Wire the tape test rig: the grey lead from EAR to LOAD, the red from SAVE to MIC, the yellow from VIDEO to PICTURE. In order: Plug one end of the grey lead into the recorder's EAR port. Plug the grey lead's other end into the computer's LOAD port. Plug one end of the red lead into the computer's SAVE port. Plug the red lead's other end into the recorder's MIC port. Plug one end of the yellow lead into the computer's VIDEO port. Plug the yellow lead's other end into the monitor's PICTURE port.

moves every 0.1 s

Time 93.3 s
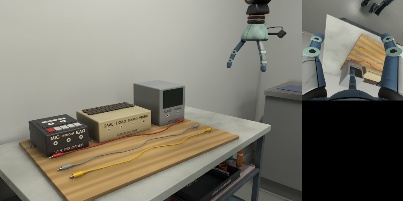C514 R594527489500600500420499440142t500418647i571541647m429541647e620446410

hold
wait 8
R500500500500503500500t500501500i499500500m501500500
R500500500500521500500t500512500i490494500m510494500
R500500500500540500500
R500500500500549500500t500510499i491495499m509495499
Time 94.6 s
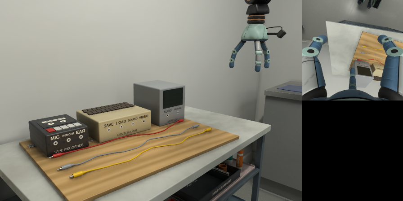C514 R594527490500600500406500467129t500428647i563536647m437536647e620446410

R500500500500547500500t500507499i491495499m509495499
R500500500500529500500t500506500i490495500m510495500
Rt500506500i490494500m510494500
Rt500506500i489494500m511494500
R500500500500500500500t500507500i490494500m510494500
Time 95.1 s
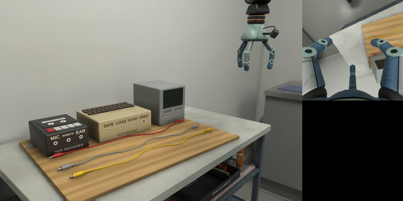C514 R594527489500600500401500512101t500438646i549528647m451528647e620446410

Rt500508500i490494500m510494500
Rt500508500i490494496m510494496
Rt500509500i490494492m510494492
Rt500509500i488493487m512493487 B499502500
Rt500510498i489494490m511494490 B498505500
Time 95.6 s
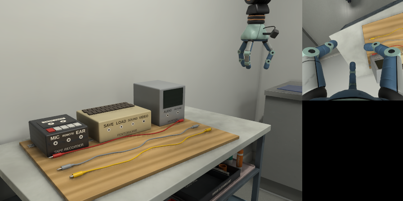C514 R594527489500600500401500512066t500451647i532518639m468518639e620446410

Rt500512493i490494494m510494494 B497510501
Rt500512490i491495498m509495498 B496514501
Rt500512489i495497499m505497499 B495518501
Rt500510492i495497499m505497499 B493522502
Rt500508496i496497500m504497500 B492526502
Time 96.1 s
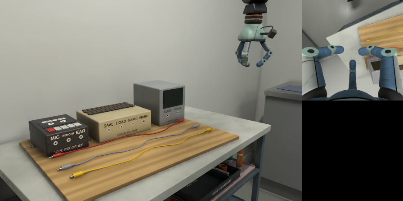C514 R588528482500600499401500512036t500470634i520512633m480512633e615446403

Rt500506499 B491529502
Rt500505500 B490532502
Rt500505500 B490534502
Rt500503499i498499499m502499499 B489535502
Rt500506497i493496496m507496496 B488536503
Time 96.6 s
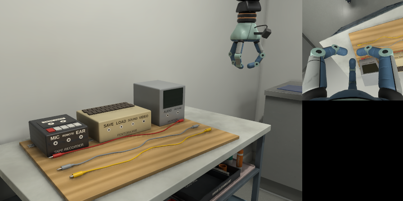C514 R576527467500600500401500511025t500478633i517509633m483509633e604446388

Rt500501499i498499499m502499499 B488537503
Rt500504499i494497497m506497497 B489538503
Rt500500502i503502502m497502502 B489537502
B489535502
B489534502
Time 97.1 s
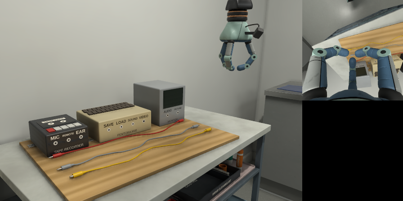C514 R563527449500600500400500510019t500481632i514508632m486508632e591446370

B490532502
B491529502
B492527502
B493524502
B494520502
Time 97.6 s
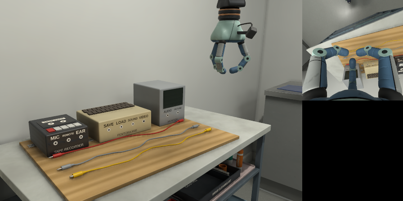C514 R553527435500600500400500509021t500481633i516509632m484509632e582446356

B495516501
B496511501
B498507500
hold
hold
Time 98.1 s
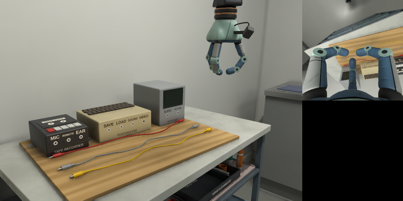C514 R549527430500600500400500509021t500481633i516509632m484509632e578446352

hold
hold
hold
hold
hold
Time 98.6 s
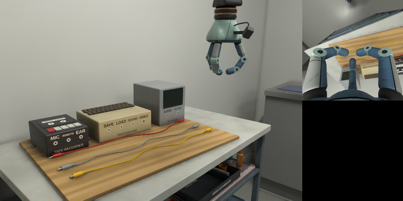C514 R549527430500600500400500509021t500481633i516509632m484509632e578446352

hold
R500504500e500504500
R500511499e500511500
R501517499e500519500
R501520499500500500500e500522500
R500525500e499523501
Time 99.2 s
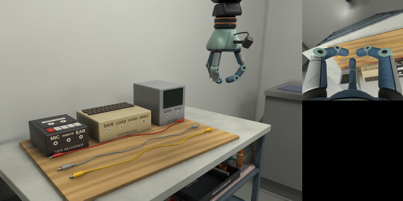C514 R550535430500600499400500509021t500481633i516509632m484509632e578453352

R499525501e499522501
R500521501e500520500
R500519500e500519500
R500517500e500519499
R499519500e500519500
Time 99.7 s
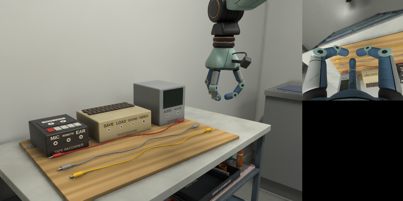C514 R550547430500600499400500509021t500481633i516509632m484509632e578464352

R499520500e499519500
R500520500e499519500
R500519500e499519500
R500518500e499519500
R500517500e499519499
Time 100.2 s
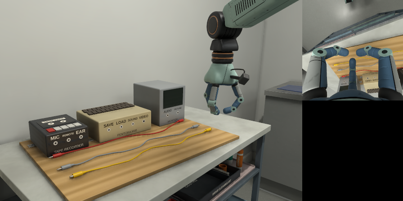C514 R549557430500600499400500509021t500481633i516509632m484509632e578475352

R500514500e499520498
Re500512498
hold
hold
hold
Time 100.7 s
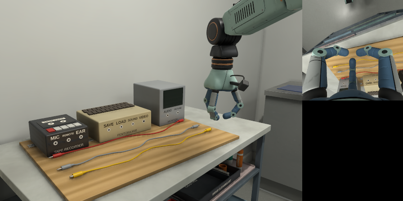C514 R549561430500600500400500509021t500481633i516509632m484509632e577480351

hold
R490502499499501501500
R478504498498503502500
R466506497496504503500
R457507496495504504500
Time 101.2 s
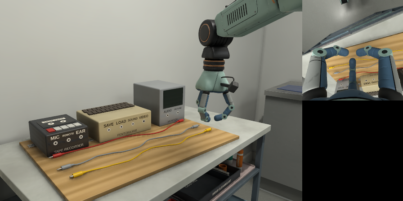C514 R541562429497600496401498513021t500481633i516509632m484509632e576481355

R451508496495505505500
R448508496495506505500
R446508495494506506500
R447508495494506506500
R446508495494507506500
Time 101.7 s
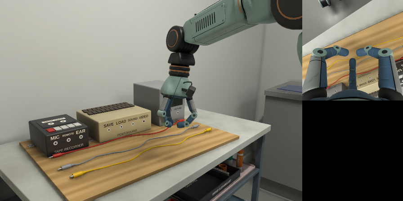C514 R512566427488598487403492524021t500481633i516509632m484509632e566487365

R446508495494507506500
R446508495494506506500
R447508495494506506500
R447509495494506506500
R446509496494506506500
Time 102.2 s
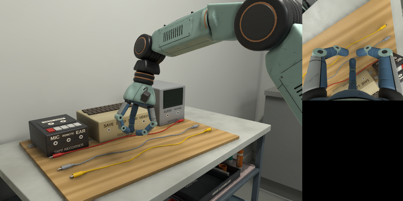C514 R482570424477595477408486536021t500481633i516509632m484509632e553497374

R447508496495506506500
R448508495495506506500
R450510496495506505500
R455512497496505504500
R464516499497503504500
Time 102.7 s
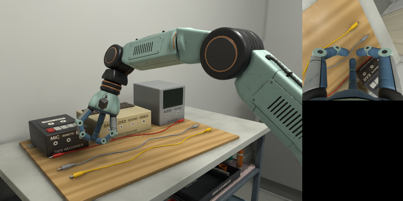C514 R455575421468590472413484547021t500481633i516509632m484509632e539512381

R473519500
R481518502500501501500
R486514502
R493507501
R498503500
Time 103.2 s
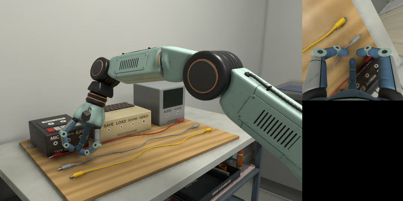C514 R445583421466589471414483548021t500481633i516509632m484509632e532521384

R500500500
hold
R499500499
R495503492
R492506485
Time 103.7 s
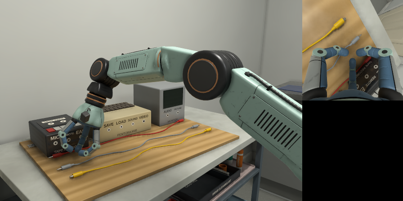C514 R444584420465589471414482548021t500481633i516509632m484509632e532521383

R491509484
R493510487
R496511492
R499510497
R500511499
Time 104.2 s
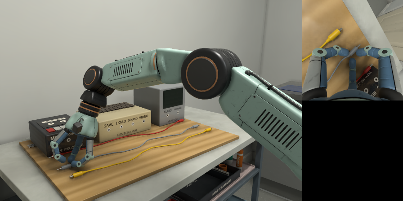C514 R441589414465589471414482548021t500481633i516509632m484509632e530520381

R500509500
R500505500
Rm498501501
R499504500
hold
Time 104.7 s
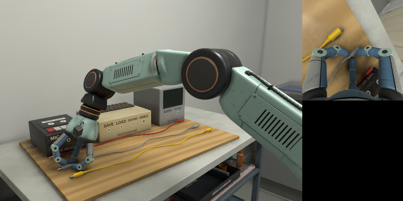C514 R441590414465589472414482548021t500481633i516509632m485509632e530520381

Ri501501500m497501502
Rt500505500i496498500m502498501
hold
Rt500505500m503498501
Rt500504500i496498501m504498501
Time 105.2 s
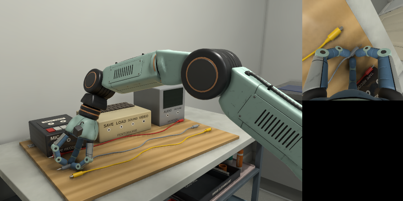C514 R441590415465589472414482548015t500485633i514508632m487508632e530520381

Rt500504500i496498501m504497500
Rt500499500m504497500
Rm504497500
Ri497499502m500500499
Ri497499502
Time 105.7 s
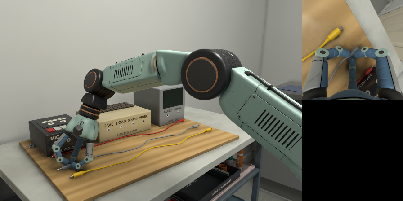C514 R441590414465589471414482548009t500485633i510505630m490506633e530520381

Rt500502499i501501501m503499498
Rt500504498i499500500m506497497
Rt500505497i497499498m508495495
R500500499t500505497i495498498m508495495
R499492499
R499485499500501500500t500505497i497499500
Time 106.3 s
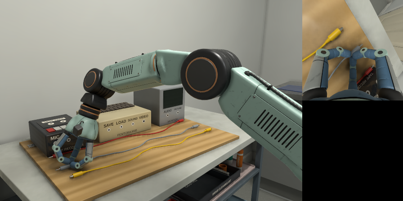C514 R441589414465589471414482548004t500488632i507504628m493505632e530520381

R500483500t500503499i500500502m505496497
R500487500i500500501
R500494500t500503499i499500501
Rm506496496
hold
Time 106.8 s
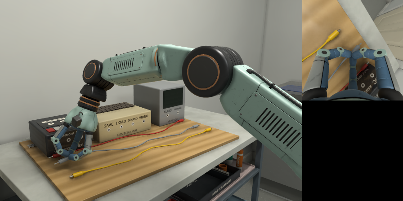C514 R441584414465589471415482549003t500489632i507503629m493505633e531519380

hold
hold
hold
hold
R501498500
R508491501
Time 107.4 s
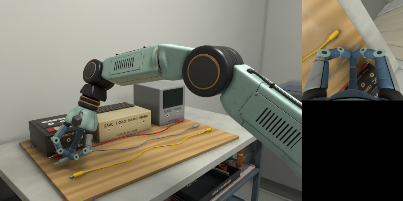C514 R441583414465589471415482549003t500489632i507503630m493505633e531519380

R515485502500501500500
R516485502500510501500
R511490503500519502500
R507494503500524503500
R503498503500527503500t500504498i498499499m506495495
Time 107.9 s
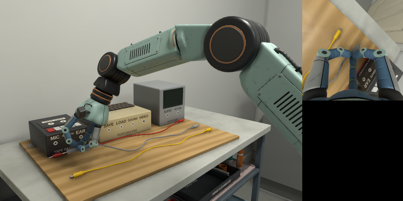C514 R447578416455588483434480572003t500489632i507503630m493505633e540506375

R502500503500528502500t500505497i497499499m507494494
R502501503501527502500i496498498m508494494
R501500503501528503500t500506497m508494493
R501500502500528503500
R501500503500528503500i496499498m509493493
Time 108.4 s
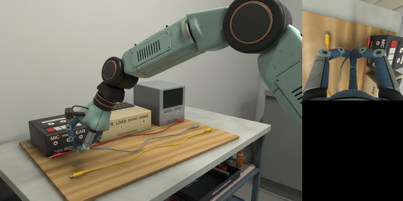C514 R448578419449585510481478595002t500489633i506503630m493506634e547497367

R500500503501528503500
R500500502501527503500
R500500502500528503500
R501501502500528503500t500504497i498500499m507494494
R501501503500527503500t500505497i497499499m508494494
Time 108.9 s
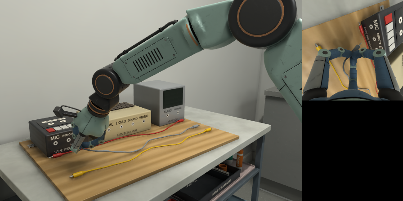C514 R448578421456583536531477592002t500490633i506503630m493506634e547494362

R501501508500524503500t500504497i498500499m507494494
R502502513500518502500
R505505519500511501500
R506506523
R506506522
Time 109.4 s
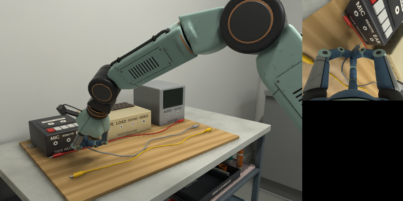C514 R451580430464582545552478582002t500489633i506503630m493506634e544497364

R505504519
R503502511501501500500
hold
hold
hold
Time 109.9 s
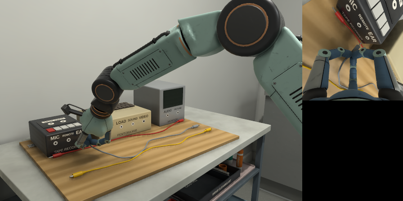C514 R452581434464581546553477582002t500489633i506503630m493506634e543498366

R497499504
R495498508
R494498510
R495498509
R497501506
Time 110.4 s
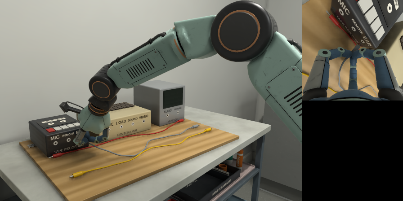C514 R449580438464582546553477582002t500489633i506503630m493506634e541500368

R499503505
R500503504
R500503503
R499502503
R498501503
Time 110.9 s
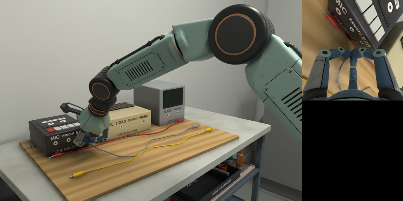C514 R449582440464581546553477582002t500489633i507503630m493506634e540502369

R497500503
R497499503
Rt500505497i497499499m508493494
Ri496499498m509493493
Ri497499499m508494494
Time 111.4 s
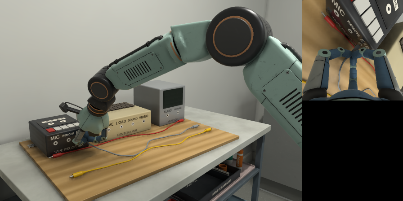C514 R448581441464581546553477582002t500489633i507502630m494506634e540502369

R500500500i497500499m507494494
hold
R498500502
R496500503
R495500505
R495500506i497499498m508494493
R495500507t500506496i496499498m510493492
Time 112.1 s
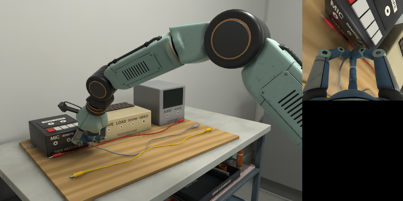C514 R447581442464581546553477582002t500489633i506502630m492505634e539504370

R495501507
R495501506
R495501506
R495501506
hold
R497501503
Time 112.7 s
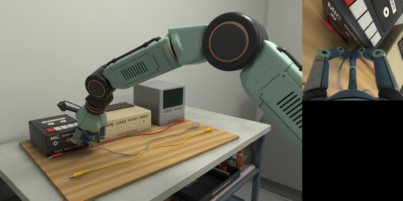C514 R446581442464582545553477582002t500489632i505502629m492505634e538505370

R499501500
R501501498
R502501497
R502501497t500505497i497500499m509494493
Ri497500499m508494494
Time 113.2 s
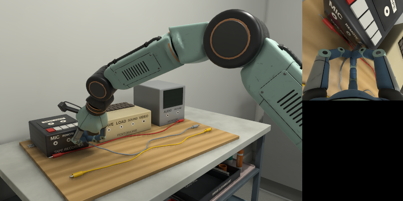C514 R447581442464581546553477582001t500490633i506502630m494506634e539503370

R501500499t500505497i496499498m508493493
Rt500506496m509492492
Ri495499497
R500500500t500502497i499501499m504495494
R499500501t500496499i505504501m496500497
Rt500491500i510507502m490503498
Rt500491501m490504499
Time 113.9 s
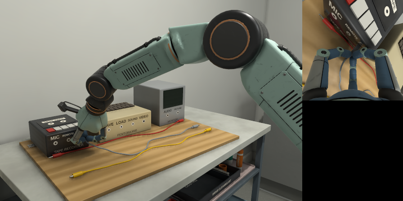C514 R447581442464581546553477582008t500486632i510505630m491506632e539504370

Ri508505503
R501499499t500498500i507504503
R505498494i507504503
R510495487i507504503
R513487484t500501500i502501500
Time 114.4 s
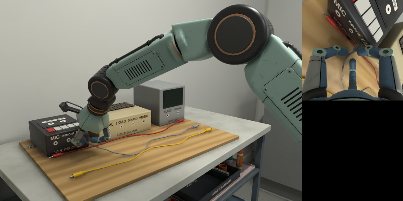C514 R449580439464581546553477582024t500480633i518511633m483510632e541501368

R515480485499501500500i499499499
R522479494499506500500i497498499
R530484506498512500500
R538492519497519500500
R543499528497524499500
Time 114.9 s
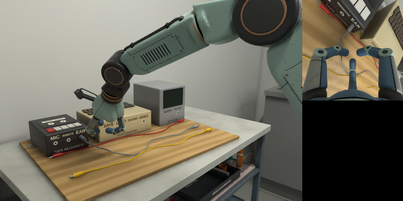C514 R464572439472582549567480572022t500481633i516509633m483510632e550493364

R545501532497525499500
R547502533498526500500
R546502533498526500500
R546502533497526500500
R545503532497526499500
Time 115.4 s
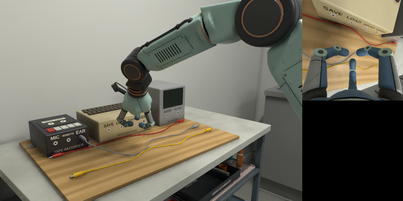C514 R490573457497585552593483533022t500481633i516509632m483510632e553494369

R546502533498526499500
R546502533498526500500
R547502533498526500500
R546503533497526499500
R547503534497526499500
